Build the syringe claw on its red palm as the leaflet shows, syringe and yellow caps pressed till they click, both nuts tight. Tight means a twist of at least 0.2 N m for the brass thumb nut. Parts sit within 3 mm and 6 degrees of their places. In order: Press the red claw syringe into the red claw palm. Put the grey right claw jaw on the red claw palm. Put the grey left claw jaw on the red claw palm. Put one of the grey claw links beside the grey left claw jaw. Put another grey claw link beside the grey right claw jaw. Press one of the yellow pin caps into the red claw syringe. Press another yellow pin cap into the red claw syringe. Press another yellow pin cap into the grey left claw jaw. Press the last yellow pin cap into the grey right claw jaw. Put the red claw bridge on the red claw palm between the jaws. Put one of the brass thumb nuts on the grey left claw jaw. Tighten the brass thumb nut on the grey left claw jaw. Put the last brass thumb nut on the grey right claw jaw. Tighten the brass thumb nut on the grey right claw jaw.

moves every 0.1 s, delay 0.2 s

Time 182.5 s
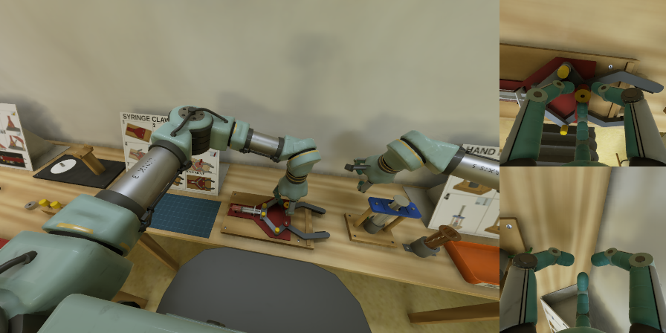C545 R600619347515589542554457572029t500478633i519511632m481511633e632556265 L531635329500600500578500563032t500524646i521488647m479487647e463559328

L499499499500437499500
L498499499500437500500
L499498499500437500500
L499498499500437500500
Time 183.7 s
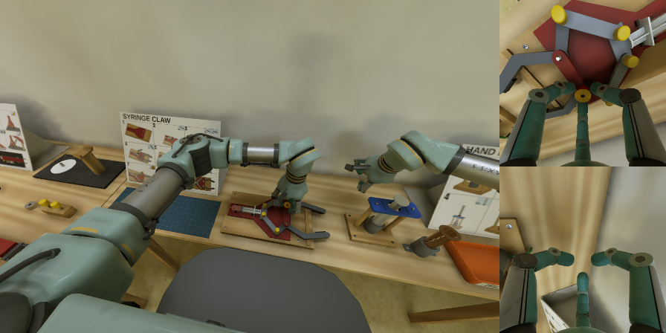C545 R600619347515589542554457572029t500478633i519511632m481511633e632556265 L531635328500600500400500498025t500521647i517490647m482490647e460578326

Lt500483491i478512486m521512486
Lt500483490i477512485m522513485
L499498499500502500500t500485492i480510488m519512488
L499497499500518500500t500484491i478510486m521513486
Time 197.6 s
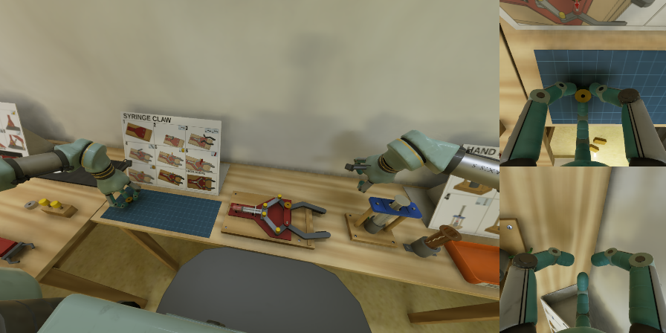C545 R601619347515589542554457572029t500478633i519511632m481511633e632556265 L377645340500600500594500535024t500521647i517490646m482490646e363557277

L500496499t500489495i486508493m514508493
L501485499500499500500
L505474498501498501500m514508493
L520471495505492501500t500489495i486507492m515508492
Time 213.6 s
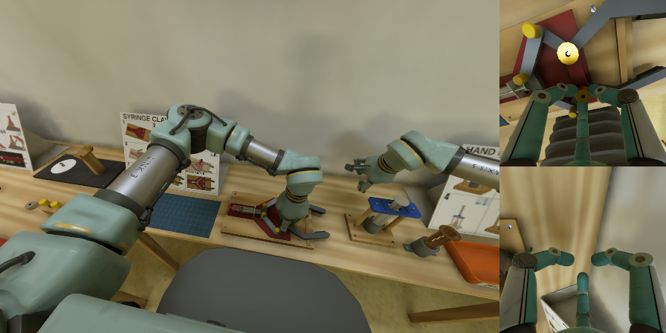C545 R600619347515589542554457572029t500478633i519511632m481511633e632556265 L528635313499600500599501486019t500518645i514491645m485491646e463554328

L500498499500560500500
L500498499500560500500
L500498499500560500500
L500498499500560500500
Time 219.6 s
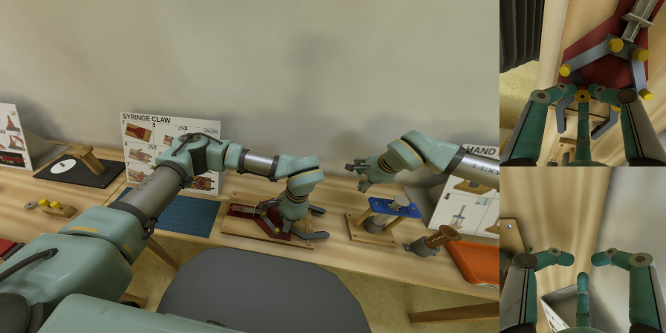C545 R600619347515589542554457572029t500478633i519511632m481511633e632556265 L528635313500600500454500589019t500517645i515490645m485492645e460571327

L499497499500561500500
L499497499500561500500
L499497499500560500500
L499497500500560500500
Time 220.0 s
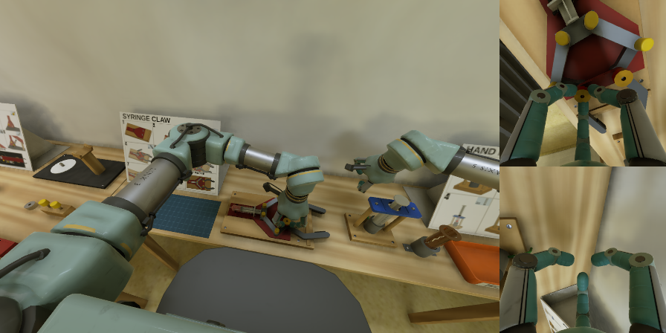C545 R600619347515589542554457572029t500478633i519511632m481511633e632556265 L528635313500600500531500595018t500517645i515490645m485492645e461565328

L499497500500560500500
L499497500500560500500
L499497500500560500500
L499498500500561500500
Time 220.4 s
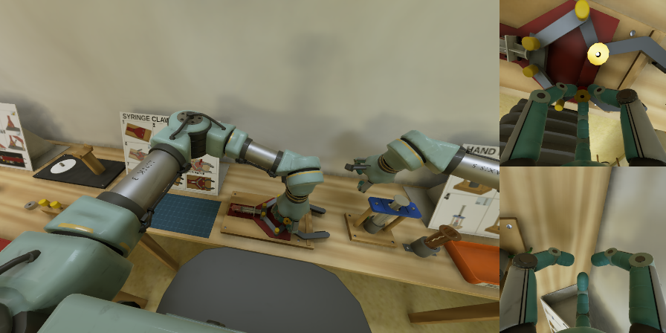C545 R600619347515589542554457572029t500478633i519511632m481511633e632556265 L528635313500600500589500545018t500517645i515490645m485492645e462557328

L499497500500561500500t500484492i481515487m521508488
L499497500500560500500
L499498500500560500500
L499497500500560500500
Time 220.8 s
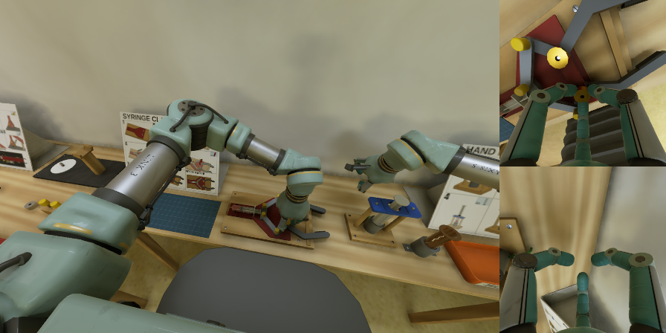C545 R600619347515589542554457572029t500478633i519511632m481511633e632556265 L528635313500600500594501467018t500517645i515490645m485492645e464551327

L499497500500561500500
L500497500500561500500
L500497500500560500500
L500497500500560499500
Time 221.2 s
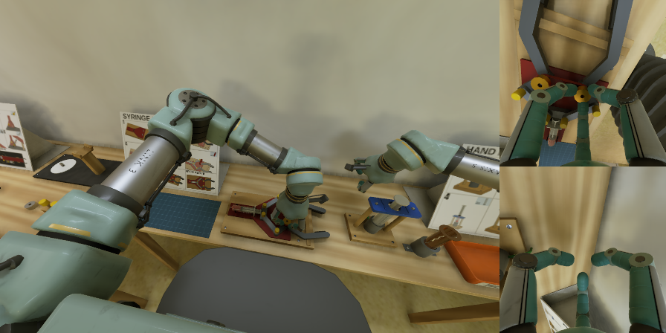C545 R600619347515589542554457572029t500478633i519511632m481511633e632556265 L528635313499600500543501410019t500517646i515491645m485492645e466546326

L500498500500560499500m521507488
L500498500500561500500
L500497499500561500500t500492496i490508494m511503495
L500497499500561500500t500499500i499500500m500501500
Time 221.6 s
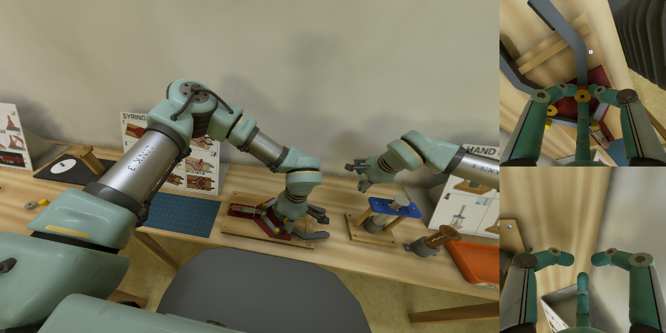C545 R600619347515589542554457572029t500478633i519511632m481511633e632556265 L528635313500600500466500406019t500517646i515491645m485492645e468542325

L500497499500548500500t500501500i501499500m499499500
L500498499500527500500t500502500i502499500m498498500
Lt500502499i503499499m498498499
L499499499500502500500i502499500
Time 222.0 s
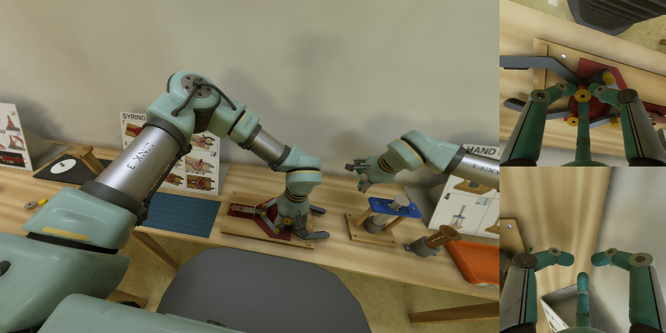C545 R600619347515589542554457572029t500478633i519511632m481511633e632556265 L528634313500600500413500450023t500520646i516490646m483492646e469539324

Lt500501499
L498499499
Lt500501500i501500500
Lt500501501i502499501m499499502
L499499499500488500500t500502501m498498502
L499499499500467500500i502499501e496510503
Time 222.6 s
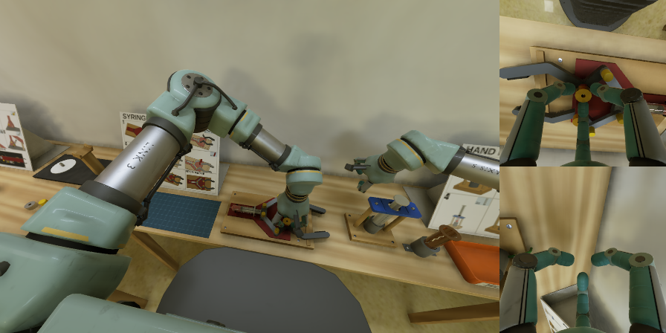C545 R600619347515589542554457572029t500478633i519511632m481511633e631556265 L528634313500600500411500454027t500522645i519489646m481490645e469539325

L499499499500449500500
L498499499500441500500m499499500
L499498500501439500500
L499498499501439500500
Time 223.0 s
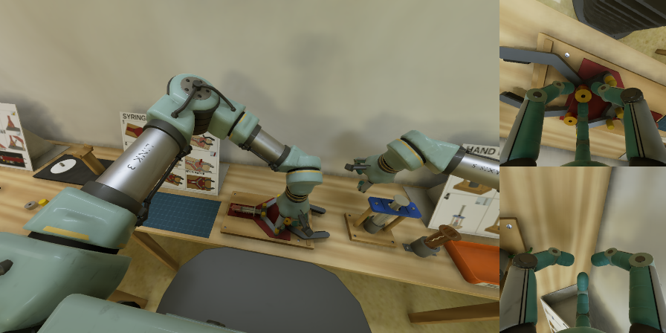C545 R600619347515589542554457572029t500478633i519511632m481511633e631556265 L528634313500600500440500420031t500524646i520488646m480489646e467543325

L499499499500440499500
L498499499500440499500
L499499499500440500500
L499499499500439500500
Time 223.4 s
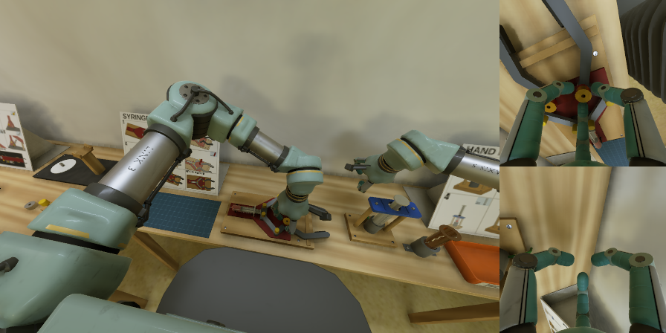C545 R600619347515589542554457572029t500478633i519511632m481511633e631556265 L528634313500600500516500401032t500524646i521488646m479488646e465546327

L499499499500439500500
L498499499501439500500
L499498499501440500500
L499499499500440500500
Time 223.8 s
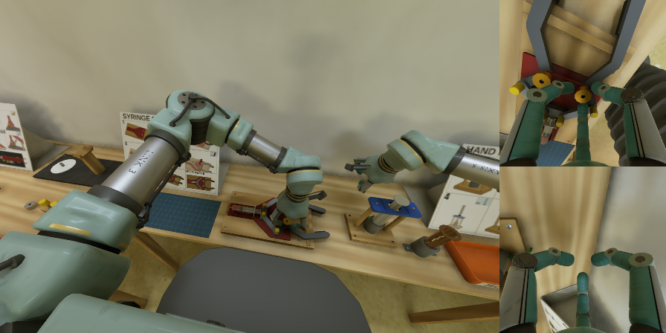C545 R600619347515589542554457572029t500478633i519511632m481511633e631556265 L528634313500600500582500443032t500524646i521488646m479488646e464551327

L499499499500440499500e494519502
L499499499500439500500
L499498499500439500500
L499498499500440500500
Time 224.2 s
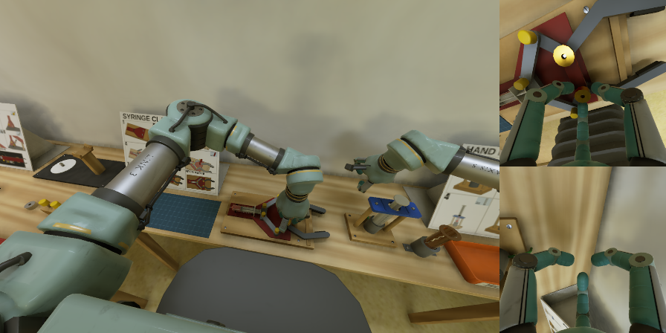C545 R600619347515589542554457572029t500478633i519511632m481511633e632556265 L528634313500600500598500518032t500524646i521488647m479488646e462557328

L499499499501440500500
L499499498501440500500
L499499499500439500500
L499499499500439500500
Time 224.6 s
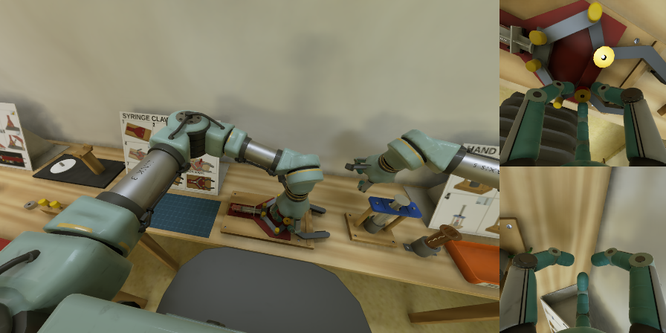C545 R600619347515589542554457572029t500478633i519511632m481511633e632556265 L528634313500600500556500583032t500524646i521488647m479488646e461562328

L499499499500440500500e497522498
L499499499500440500500
L499499499500440500500
L499499499501439500500
